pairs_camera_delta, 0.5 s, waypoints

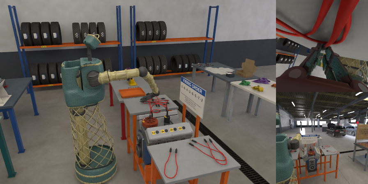R 59 106 2696, -78 40 48, -36 35 -87, 15. Base. Camera 1128, -1 -93 -37

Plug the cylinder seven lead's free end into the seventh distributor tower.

position x=+1 y=-15 z=-8 rotation rx=-0.9 ry=+0.6 rz=+0.5 grip=-15 | base forward=+0 left=+0 turn_left=+0.0
